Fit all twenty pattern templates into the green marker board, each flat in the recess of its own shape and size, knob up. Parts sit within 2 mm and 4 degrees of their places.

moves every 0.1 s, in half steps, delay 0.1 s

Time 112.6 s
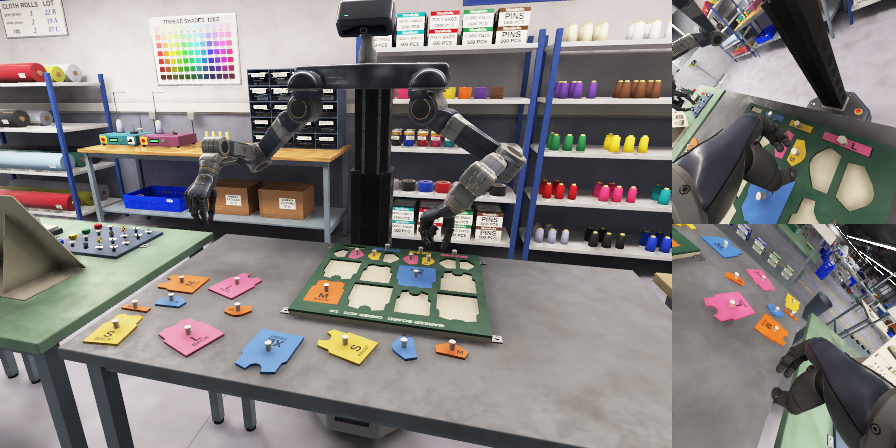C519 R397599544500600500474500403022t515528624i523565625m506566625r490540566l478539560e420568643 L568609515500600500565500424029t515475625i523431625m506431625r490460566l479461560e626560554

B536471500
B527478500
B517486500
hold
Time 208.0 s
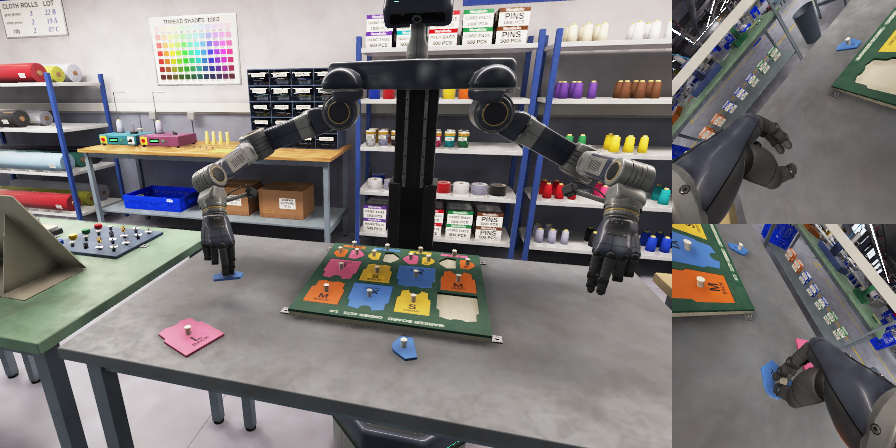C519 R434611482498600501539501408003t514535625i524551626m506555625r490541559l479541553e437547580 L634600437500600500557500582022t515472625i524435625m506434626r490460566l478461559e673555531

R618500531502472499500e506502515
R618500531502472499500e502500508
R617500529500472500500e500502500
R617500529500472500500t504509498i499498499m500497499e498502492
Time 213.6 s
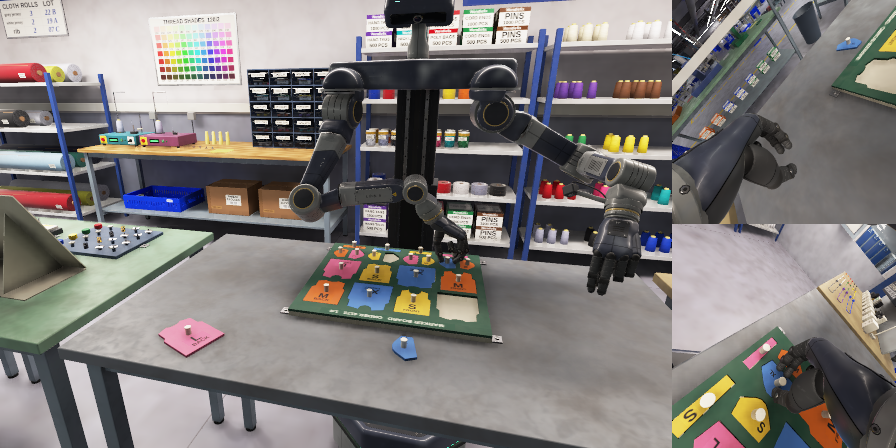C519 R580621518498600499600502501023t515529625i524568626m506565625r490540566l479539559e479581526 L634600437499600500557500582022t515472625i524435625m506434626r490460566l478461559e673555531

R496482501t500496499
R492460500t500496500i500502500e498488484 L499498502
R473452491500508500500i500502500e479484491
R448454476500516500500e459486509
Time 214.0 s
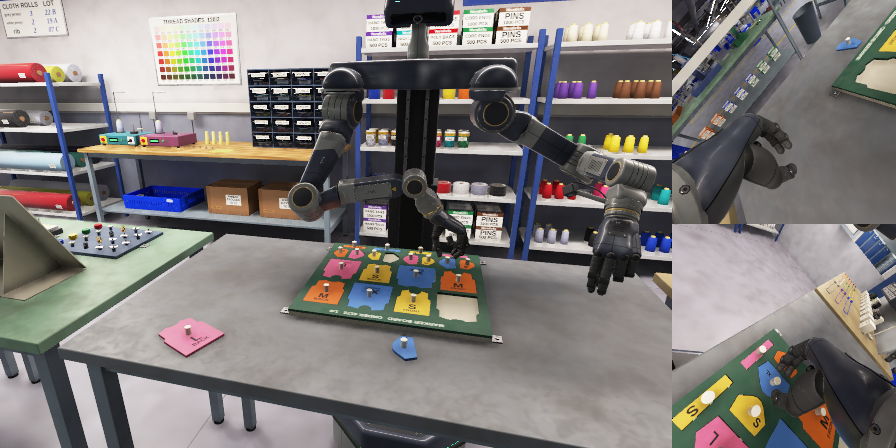C519 R579615517498600499600502500028t515525624i524568625m506569625r490540566l479539559e479580524 L634600437499600500557500582022t515472625i524435625m506434626r490460566l478461559e673555531

R422472463500522500500e434488534
R403490453500528500500t500504500i500497500m500496500e421484554
R396498449500530500500t501505499i500499500m500499500e419478563
R396498451500530500500t500503500i500498500m500498500
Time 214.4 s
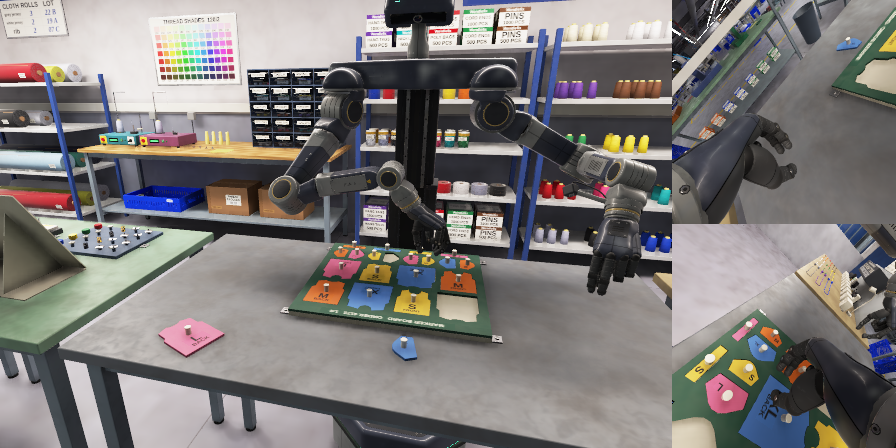C519 R558610506498600499598501478025t515527624i524567625m506567625r490540566l479539559e461575535 L634600437499600500557500582022t515472625i524435625m506434626r490460566l478461559e673555531

R396500451500532500500t500502500
R396500449500532500500t500505499i499498499m500497499r500500498l500500498
R396500449500530500500t500501500i499500500m500499500r500500501l500500501
R396500449500530500500t500504499i500498500m500498500r500500499l500500499
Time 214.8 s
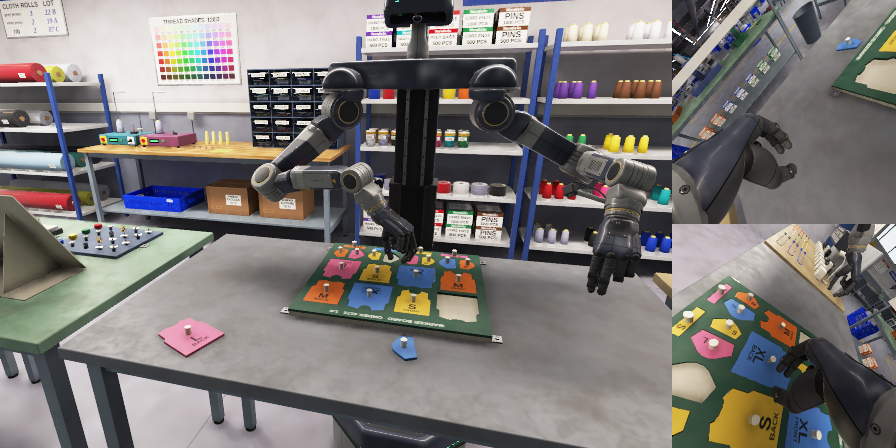C519 R537610496499600499591501458020t515531624i523566625m506565625r490540565l479539558e451571547 L634600437499600500557500582022t515472625i524435625m506434626r490460566l478461559e673555531

R396500449501530502500t500498501i501502501m500501501r500500501l500500501
R396498449501530502500t500503500i500499500m500498500r500500499l500500499
R396498449500532500500t500497500m500500501r500500501l500500501
R396500449500532500500t500497500i500499500
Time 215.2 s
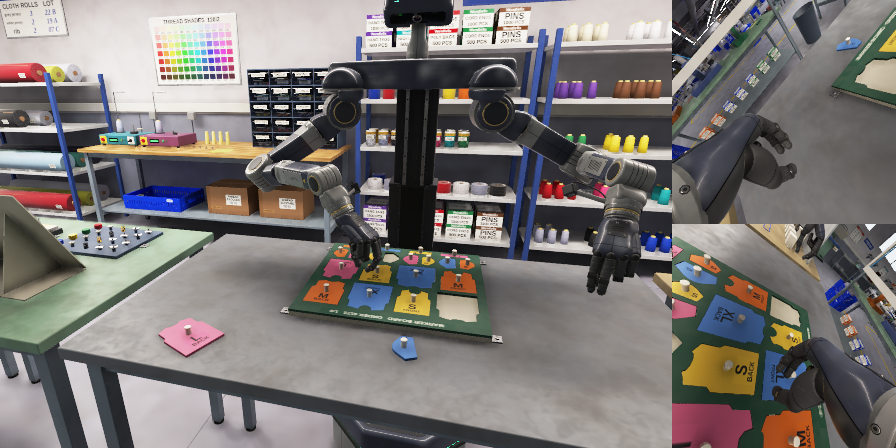C519 R514610484499600500578501438019t515532624i523566625m506565625r490540565l478539559e445566558 L634600437499600500557500582022t515472625i524435625m506434626r490460566l478461559e673555531

R398500450500530500500m500501500
R398498450498530501500
R396498449498532501500
R396500449500530500500e490488494
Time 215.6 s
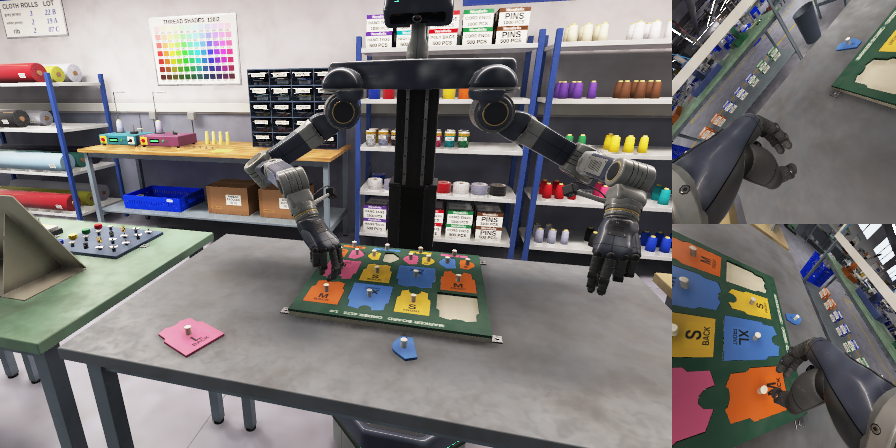C519 R491610473499600500561501421022t515528624i524565625m506565625r490540566l478539560e443564563 L634600437499600500557500582022t515472625i524435625m506434626r490460566l478461559e673555531

R398500450500530500500e490486486
R398498450498532501500e492488484
R397498448498532501500e494488477
R397498448498530501500e494488470
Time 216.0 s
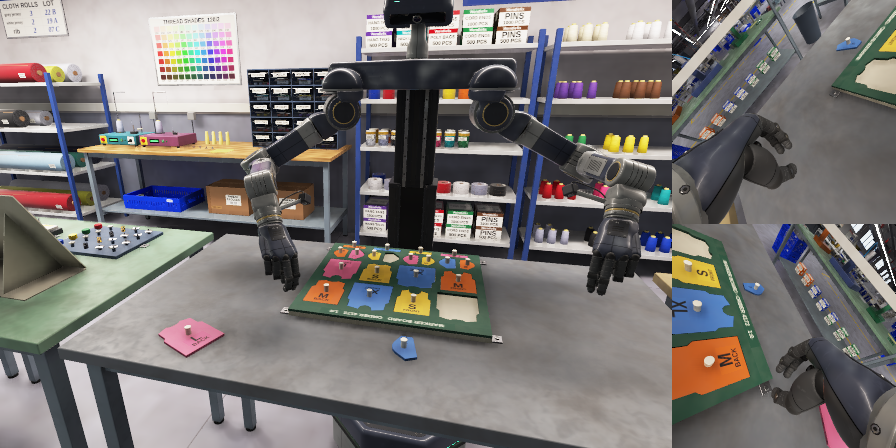C519 R467610461500600500540500408022t515528624i524565625m506565625r490540566l478539560e441561561 L634600437500600500557500582022t515472625i524435625m506434626r490460566l478461559e673555531

R398500450498530501500e495486466
R398500450500532500500e494482462
R398498450500532500500
R398498450499530502500
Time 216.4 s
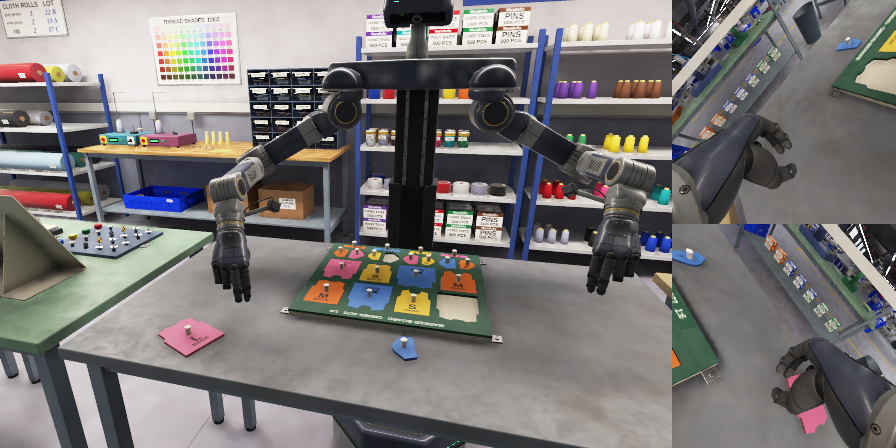C519 R444610449501600501517501401022t515528624i524565625m506565625r490540566l478539560e440557553 L634600437500600500557500582022t515472625i524435625m506434626r490460566l478461559e673555531

R410500456499526502500
R421504461499524502500
R438516471499520502500
R458526480498514501500
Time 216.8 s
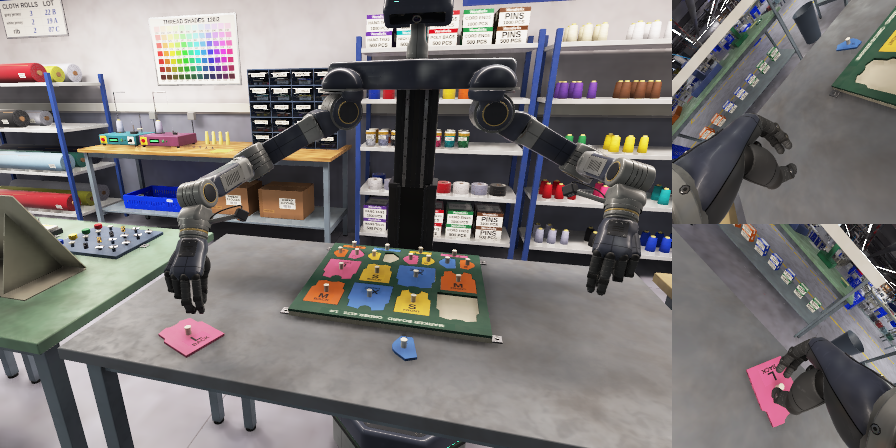C519 R425611439500600500497500400022t515528624i524565625m506565625r490540566l478539560e441554542 L634600437500600500557500582022t515472625i524435625m506434626r490460566l478461559e673555531

R476528488498508501500
R488524495
R496514501
R501506502
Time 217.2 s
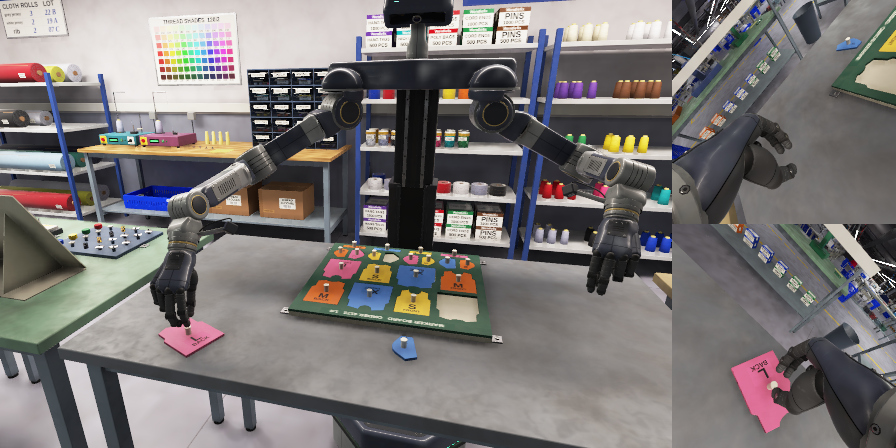C519 R420617437501600500492500400022t515528624i524565625m506565625r490540566l478539560e443555536 L634600437500600500557500582022t515472625i524435625m506434626r490460566l478461559e673555531

hold
hold
hold
R499516504501502502500e501498496
R498532507
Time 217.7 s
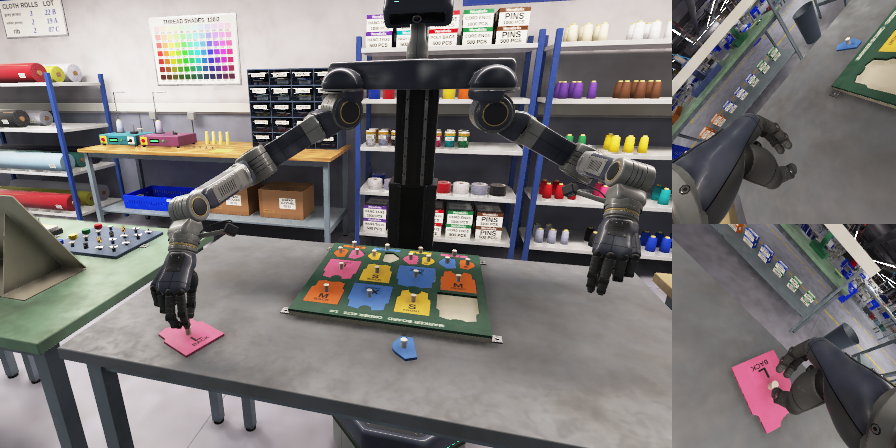C519 R420617436500600500492500400022t515528624i524565625m506565625r490540566l478539560e444555536 L634600437500600500557500582022t515472625i524435625m506434626r490460566l478461559e673555531

R500530506
R501520502t500504500i500496500m500496500
R502510501m500495500
Rt500504500i500495500m500495500
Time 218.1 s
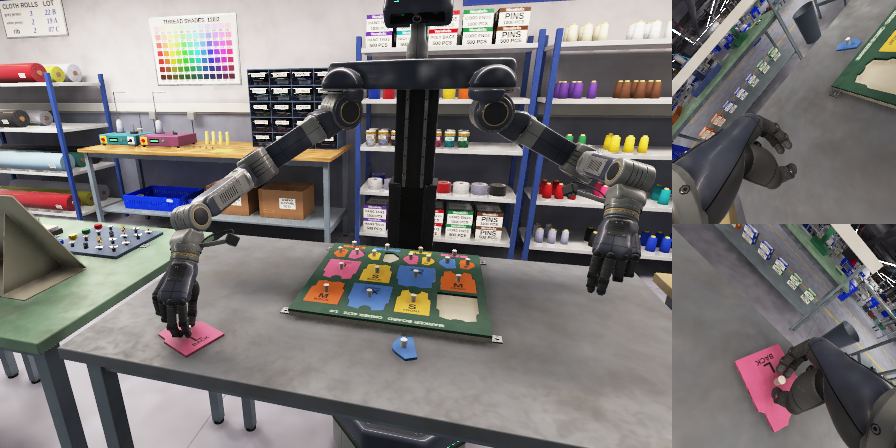C519 R419624437500600500491500400021t515529624i524565625m506565625r490540566l478539560e445557535 L634600437500600500557500582022t515472625i524435625m506434626r490460566l478461559e673555531

Rt500504500i500495500m500495500
Ri500495500m500495500
Rt500504500i500495500m500495500
Rt500504500i500495500m500495500
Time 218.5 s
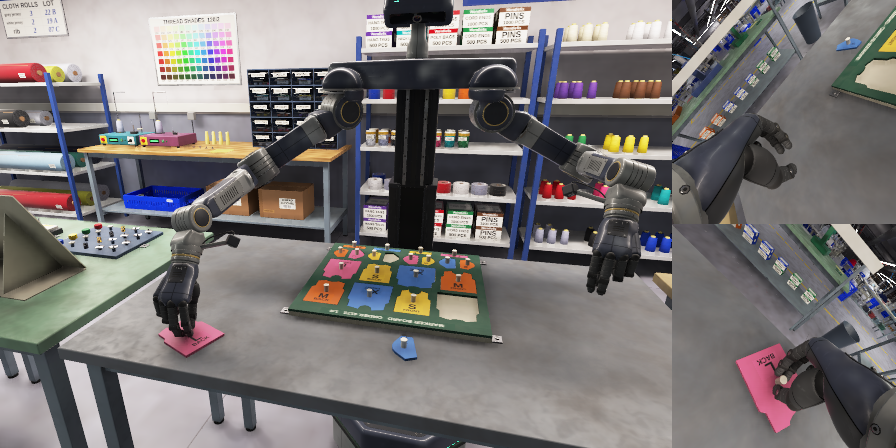C519 R420624437499600500491500400010t515534624i524558625m506558625r490540566l478539560e445557535 L634600437500600500557500582022t515472625i524435625m506434626r490460566l478461559e673555531

Rt500504500i500495500m500500499
Rt500501500i500497500m500499499
Rt500505498i499498499m500497498r500500499l501500499
R499498502t501507497m500495498r500500497l501500497
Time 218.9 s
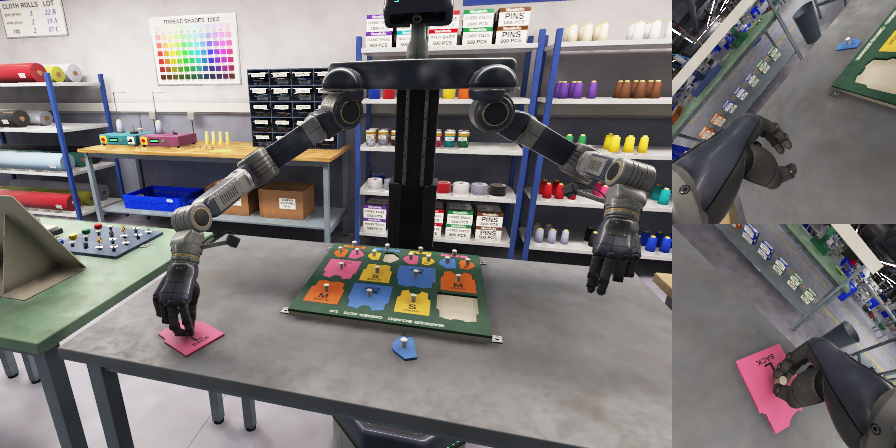C519 R420624437499600500491500400005t515535625i524554626m506556625r490540566l478539560e445557535 L634600437500600500557500582022t515472625i524435625m506434626r490460566l478461559e673555531

R501480502t501507498i499497499m500495499
R507458502500498500500t501505499i500498499m500496499r500500497
R524440506500490500500t500505499i499497499r500500497l500500498
R546436509500482500500r500501498l500501498
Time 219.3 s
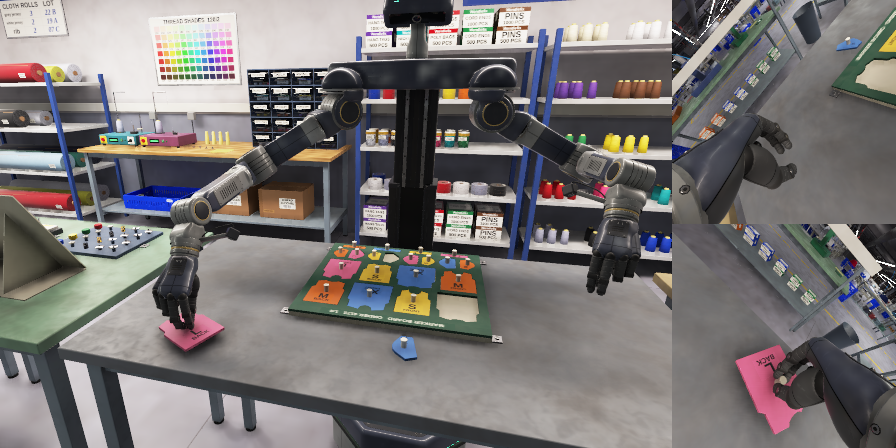C519 R421618437499600500493500400004t515535624i524554626m507555626r490540563l479539557e444555536 L634600437500600500557500582022t515472625i524435625m506434626r490460566l478461559e673555531

R577454511500472500500t500507498i499497499r500501498e489492520
R603480514502462499500r500501498l500501498e496502516
R614496515502458499500t500508498e503512510
R614498515499458498500r500501498e505514503
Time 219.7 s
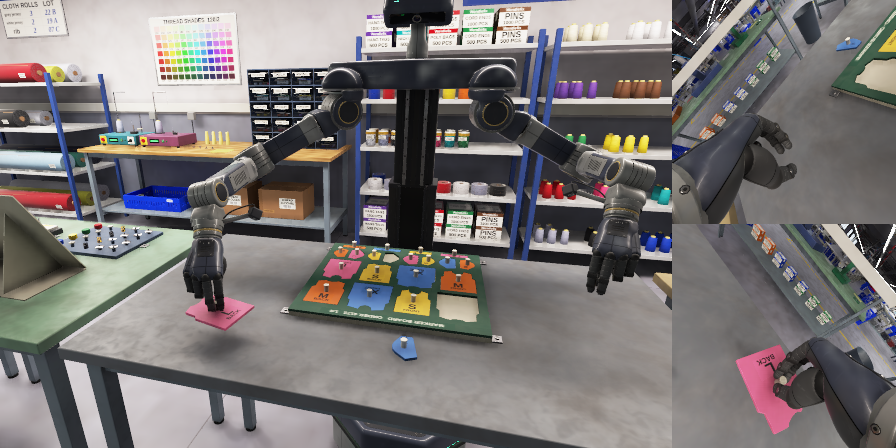C519 R439610440499600500517501401004t515535624i524554626m507555626r490541560l478541554e441554541 L634600437500600500557500582022t515472625i524435625m506434626r490460566l478461559e673555531

R614498515499458498500t500507498m499496498e507512496
R614500517502458499500e510510489
R614500517502456499500e512508482
R614500515499456498500e512506476
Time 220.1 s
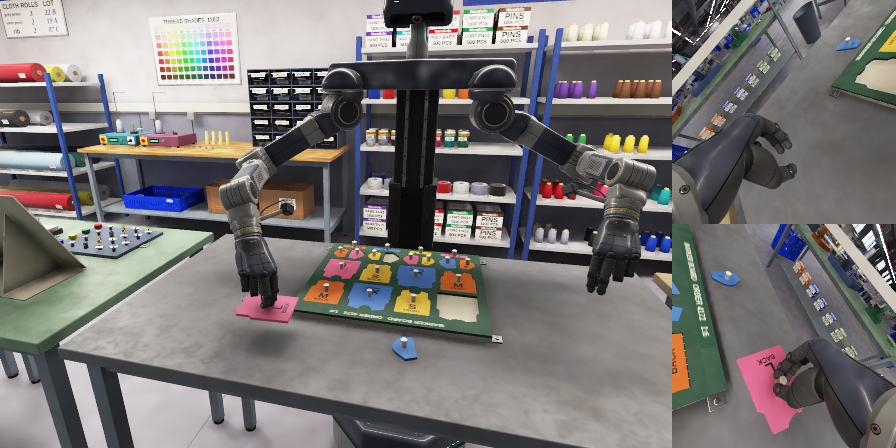C519 R465610443499600500548501412004t515536624i524554626m506555625r490542559l478541553e442557542 L634600437500600500557500582022t515472625i524435625m506434626r490460566l478461559e673555531

R614500515499458498500
R612498516502458499500
R612498516502458499500
R614498515500458500500e523498455
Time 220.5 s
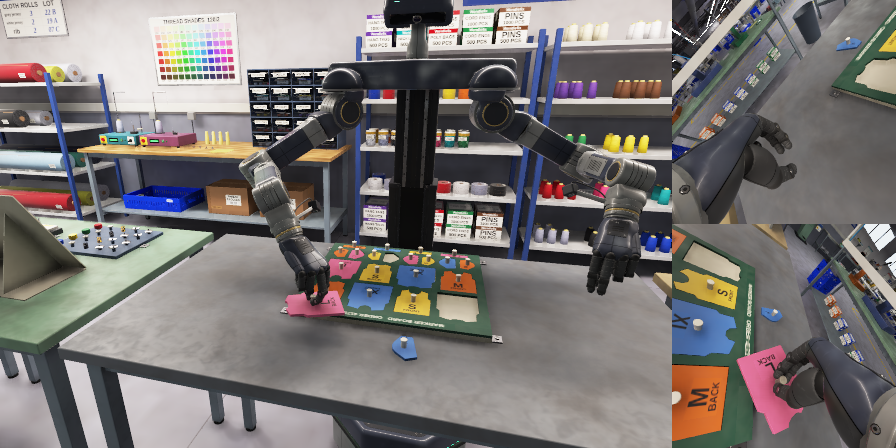C519 R490611446499600501574502433004t515536624i524554626m506555625r490542559l478541553e446559536 L634600437500600500557500582022t515472625i524435625m506434626r490460566l478461559e673555531

R612498516500458500500e526494450
R612498518500458500500e533496446
R612500518499458498500e540498442
R612498516499458498500e546496438
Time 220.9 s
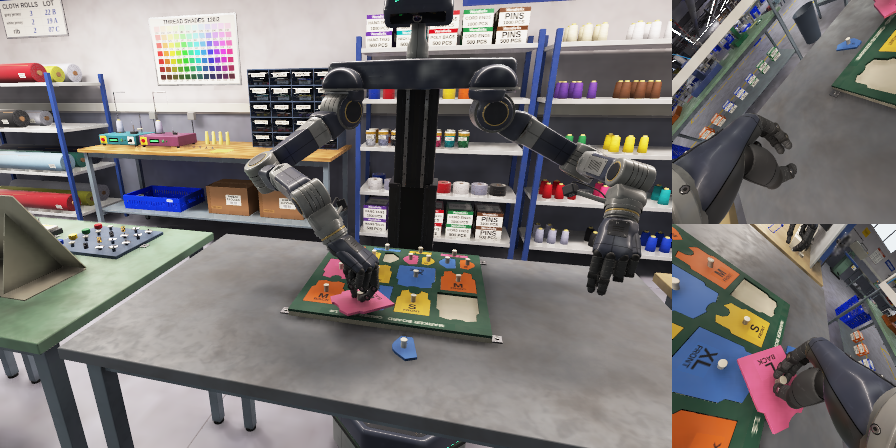C519 R516611449498600500592502461004t515536624i524554626m506555625r490542559l478541553e452558525 L634600437500600500557500582022t515472625i524435625m506434626r490460566l478461559e673555531

R611498514500458500500e555494436
R612498516500458500500e564492438
R612498518500458500500e571492440
R608498517500458500500e578490442
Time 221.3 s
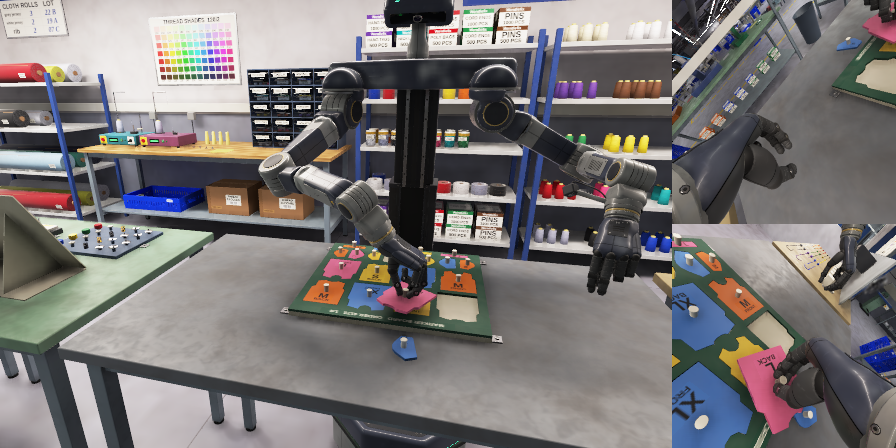C519 R541611452498600500600502493004t515536624i524554626m506555625r490542559l478541553e464557511 L634600437500600500557500582022t515472625i524435625m506434626r490460566l478461559e673555531

R599498515499462498500e578488450
R587500514499468498500
R570504513499474498500
R553508511500480500500
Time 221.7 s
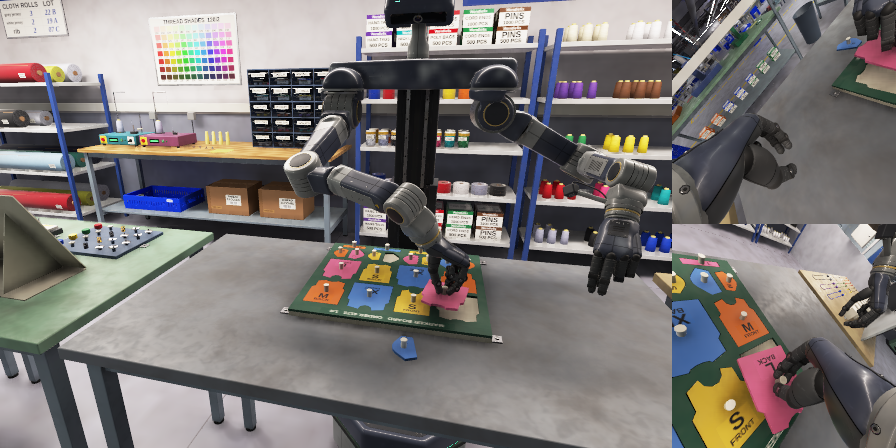C519 R563611455498600500598502521004t515536624i524554626m506555625r490542559l478541553e481554500 L634600437499600500557500582022t515472625i524435625m506434626r490460566l478461559e673555531

R533512508500488500500
R516514504498494499500
R505512503498496499500
R501506502
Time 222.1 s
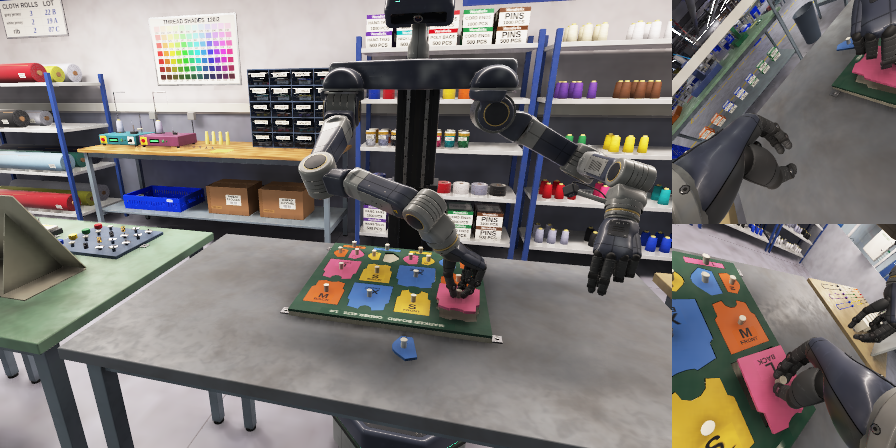C519 R569614456498600499596502529004t515536624i524554626m506555625r490542559l478541553e490554497 L634600437499600500557500582022t515472625i524435625m506434626r490460566l478461559e673555531

hold
hold
hold
R497510505502494499500
R496520507504488499500
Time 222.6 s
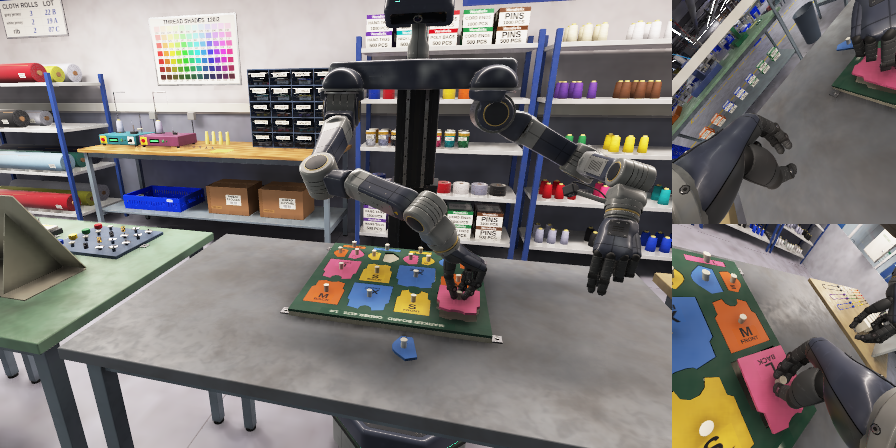C519 R570615456499600499595502530004t515536624i524554626m506555625r490542559l478541553e491555497 L634600437499600500557500582022t515472625i524435625m506434626r490460566l478461559e673555531

R498518509
R499512504500498500500
R499508502
R501504504t499507498i499496499m500497499l500500499
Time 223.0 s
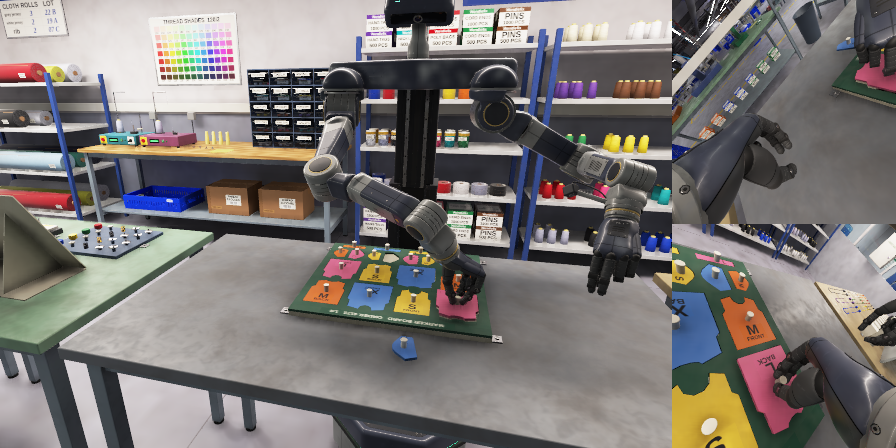C519 R569619457499600501594501535004t515536624i524554626m506555625r490542559l478541553e493556497 L634600437499600500557500582022t515472625i524435625m506434626r490460566l478461559e673555531

R503500505
R506502507
R503504505501500498500
R499504502502500493500
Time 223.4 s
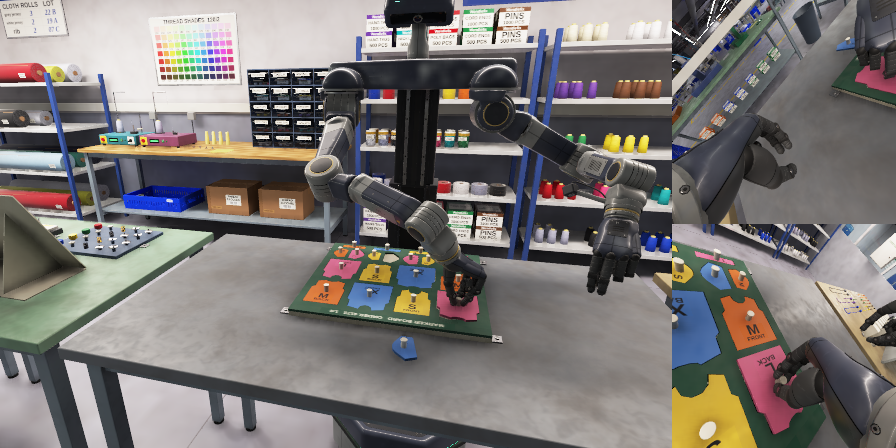C519 R570620457499600500594501535004t515536624i524554626m506555626r490542558l478541553e494557498 L634600437499600500557500582022t515472625i524435625m506434626r490460566l478461559e673555531

R496502501502500493500
R494502500501500496500t500506498i500498499m500498499
Rt500502500i500499500m500499500
Rt500499500i500501500m500501500
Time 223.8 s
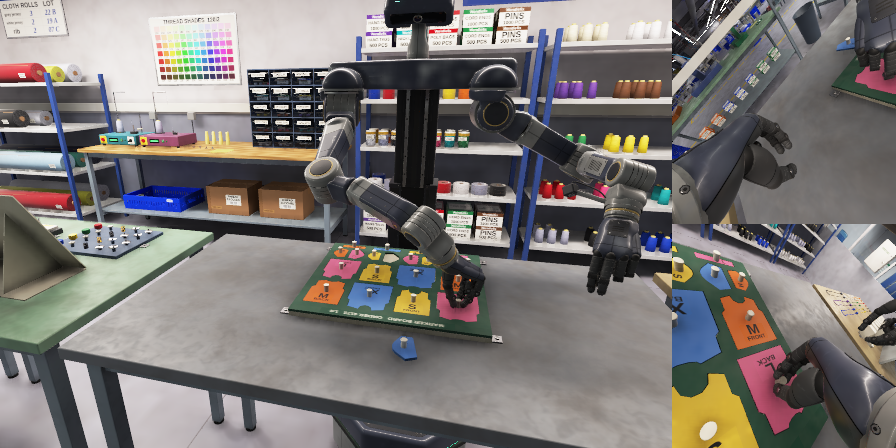C519 R570621457503600502594497535004t515536624i524554626m506555626r490542558l478541553e494558498 L634600437499600500557500582022t515472625i524435625m506434626r490460566l478461559e673555531

Rt500497500i499502500m500502500
Rt500496500i500503500m500503500
Rt500495500i500504500m500504500
Rt500490500i500511499m500509499r500499503l500500502
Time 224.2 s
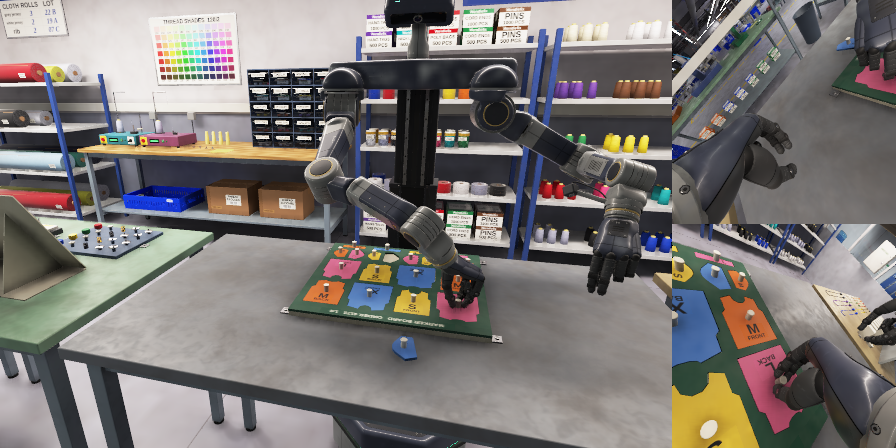C519 R570621457503600502594497535009t515534624i524557626m506558626r490542558l478541553e494558498 L634600437499600500557500582022t515472625i524435625m506434626r490460566l478461559e673555531

Rt500490500i500509499m500507499r500498503
Rt500491500i500506500r500498504l501499505
Rt500494500i500501500r500499503
Rl501499504
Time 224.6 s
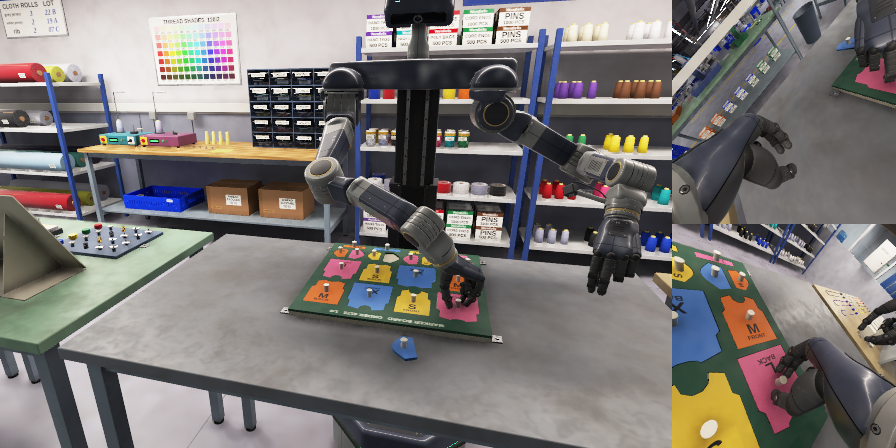C519 R570621457503600502594497535026t515525624i524566625m506565625r490540562l479540556e494558498 L634600437499600500557500582022t515472625i524435625m506434626r490460566l478461559e673555531

Rr500500502l500500502
Rt500499500r500500502
Rt500500501l500500501
Rt500501501r500501501
Rr500501501
R499498502t500498500i500504500m500503500
R499480502t500497500e494488493
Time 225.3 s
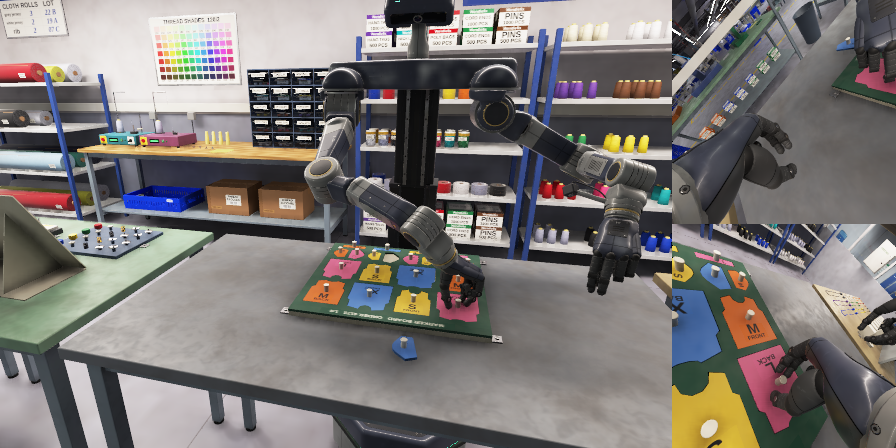C519 R570621457502600502594497535027t515524625i524565625m506566625r490540566l479539560e493558498 L634600437499600500557500582022t515472625i524435625m506434626r490460566l478461559e673555531

R493458498500502500500e485480491
R475450482500514500500t500502500e472480495
R455454464500528500500
R434472447500540500500
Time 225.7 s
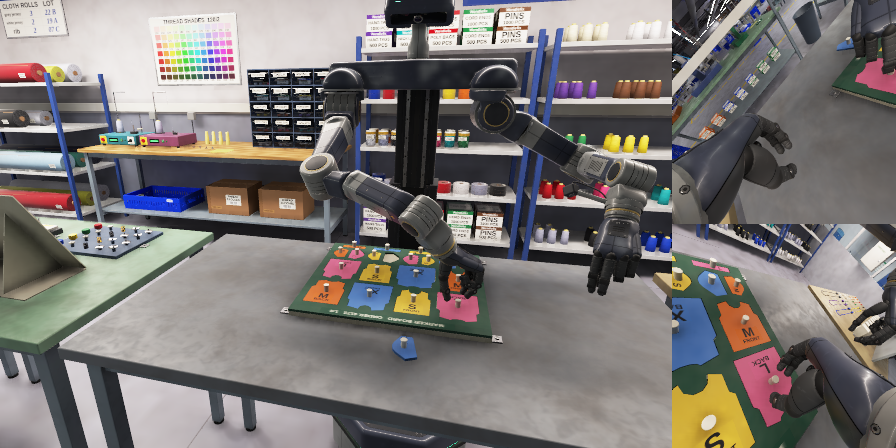C519 R567614455502600502595497531032t515522625i524569625m506568625r490540566l479539560e489555497 L634600437499600500557500582022t515472625i524435625m506434626r490460566l478461559e673555531

R420490432499550502500t500505500i500497500m500497500
R415500427499552502500t500504499i500499500m500499500e459494511
R417500427499552502500t500507499i500498500m500497500r500500497l500500498e465490509
R422500434499548502500t500501500i500501500m500500501r499500500l500499500e475492507
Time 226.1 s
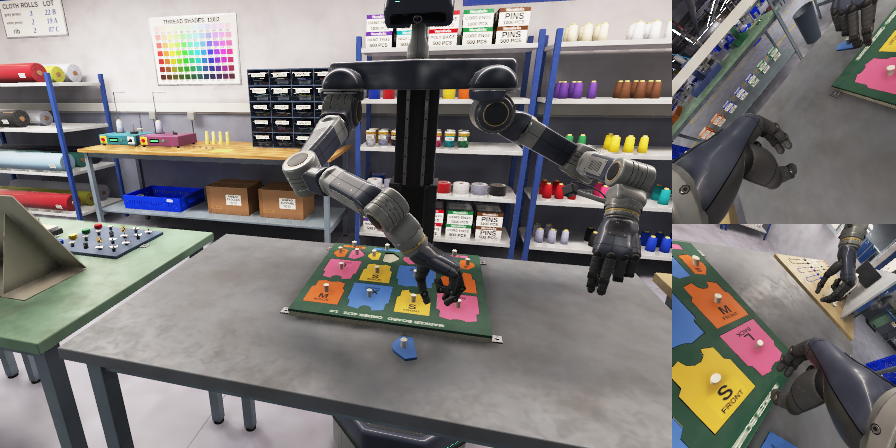C519 R551610440502600501600498495025t515527624i524567625m506567625r490540566l479539560e479553500 L634600437499600500557500582022t515472625i524435625m506434626r490460566l478461559e673555531

R433502443499542502500t500504500i500498500m500498500r500500499l500500499e485494504
R449514457499532502500t500499500m500499500r500500502l500500501e495500503
R461526471499522502500t500502499m500498499r500500501e502506501
R477528485500514500500t500498500m501500500e508508500
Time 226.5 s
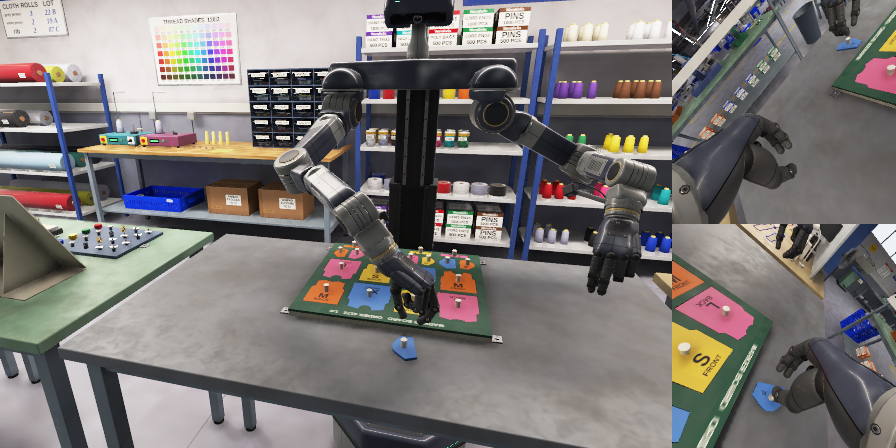C519 R536612427500600500593500464020t515530624i524566625m506565625r490540565l478539559e475552501 L634600437499600500557500582022t515472625i524435625m506434626r490460566l478461559e673555531

R490522494m500501500
R496514499498502501500m500501500
R499506502
hold
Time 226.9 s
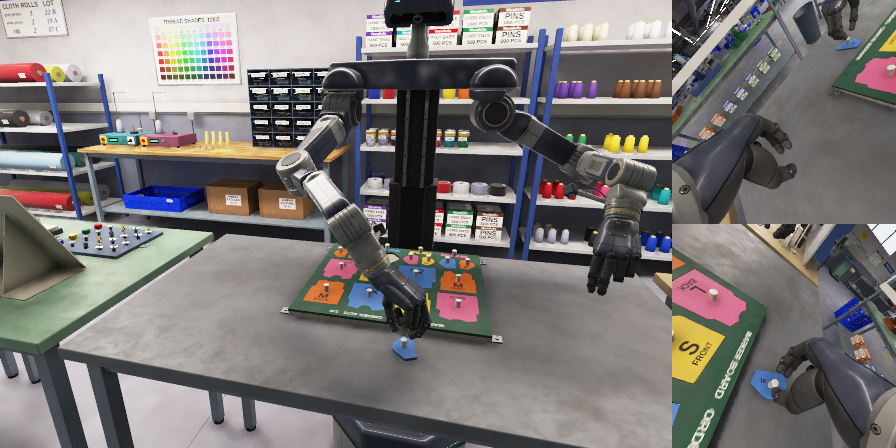C519 R533617424500600500591500458022t515529624i524566625m506566625r490540566l478539560e476554501 L634600437499600500557500582022t515472625i524435625m506434626r490460566l478461559e673555531

R499500502
hold
hold
R499514502
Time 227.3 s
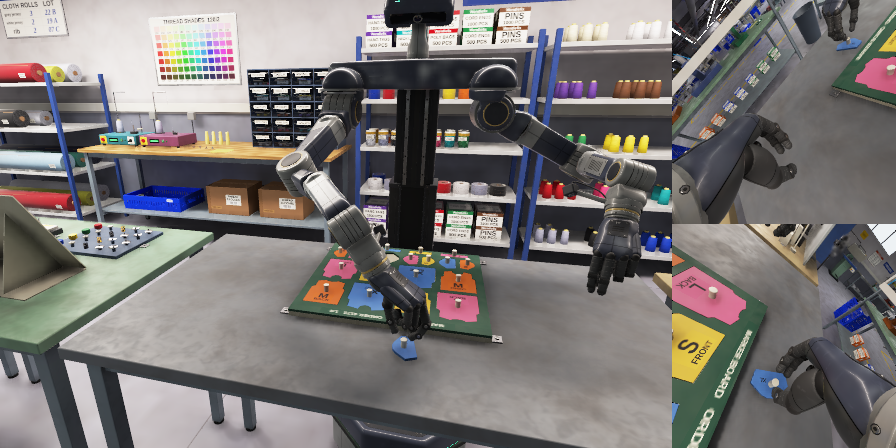C519 R533618424500600500591500458022t515529624i524566625m506566625r490540566l478539560e476554502 L634600437499600500557500582022t515472625i524435625m506434626r490460566l478461559e673555531

R499530502
R501528502
R501520502t500503500i500497500m500496500
R499510502t500504500i500496500
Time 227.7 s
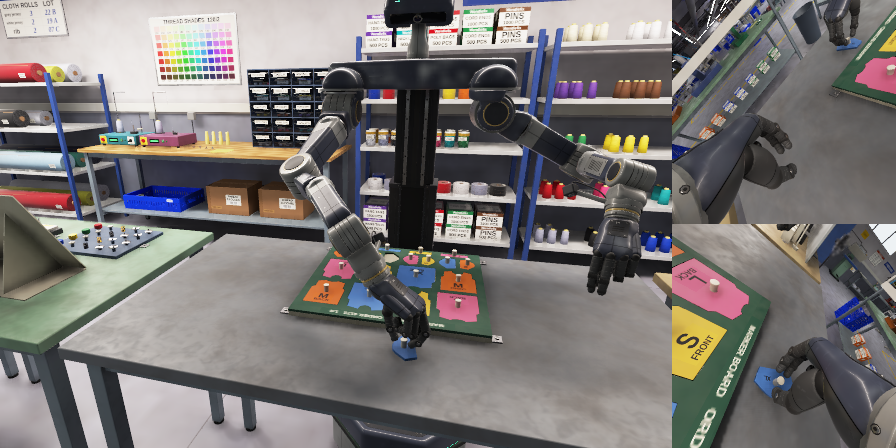C519 R533623424500600500591500458022t515529624i524565625m506566625r490540566l478539560e479556502 L634600437499600500557500582022t515472625i524435625m506434626r490460566l478461559e673555531

Ri500496500m500496500
Rt500503500i500496500m500496500
Rt500503500i500496500m500496500
Rt500503500i500496500m500496500
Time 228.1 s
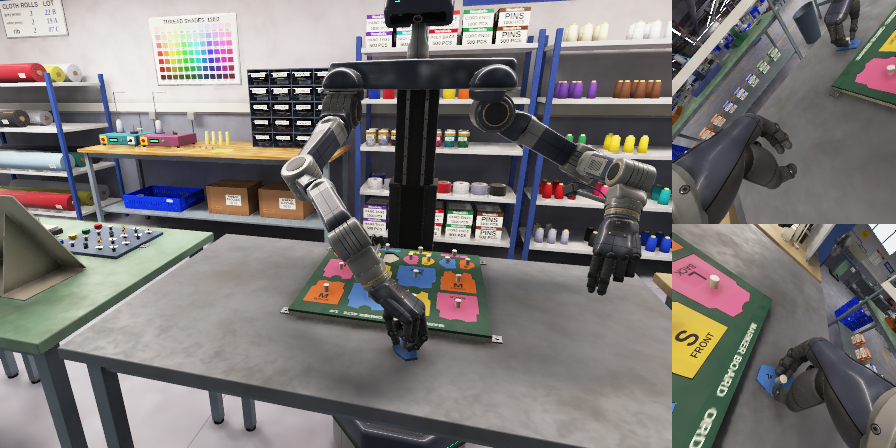C519 R533624424500600500591500458014t515532624i524561625m506561625r490540566l478539560e479557502 L634600437499600500557500582022t515472625i524435625m506434626r490460566l478461559e673555531

Rt500504500i500495500m500495500
Rt500504500i500495500m500495500
Rt500504500i500495500m500495500
Rt500502499i500499499m500499499
